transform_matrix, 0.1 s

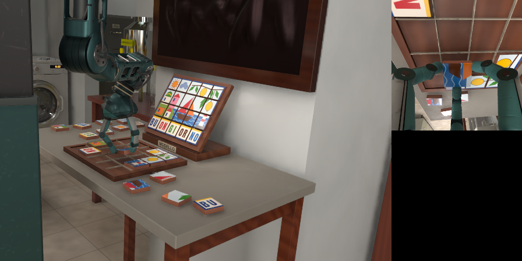R 215 119 855, 10 -18 -98, 93 -32 15, 54, tips 0 -36 152, 33 19 152, -28 16 152. Base. Camera -206 -912 1195, 52 82 -24, 85 -52 6
matrix: 0.343 0.934 0.099 0.215 0.929 -0.322 -0.181 0.119 -0.137 0.154 -0.979 0.855; gripper: 0.054; thumb: 0.000 -0.036 0.152; index: 0.033 0.019 0.152; middle: -0.028 0.016 0.152
base: 0.000 0.000 0.000

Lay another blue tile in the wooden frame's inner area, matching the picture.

matrix: 0.343 0.934 0.103 0.214 0.930 -0.323 -0.173 0.120 -0.128 0.155 -0.980 0.849; gripper: 0.039; thumb: 0.000 -0.027 0.150; index: 0.020 0.012 0.148; middle: -0.020 0.011 0.148
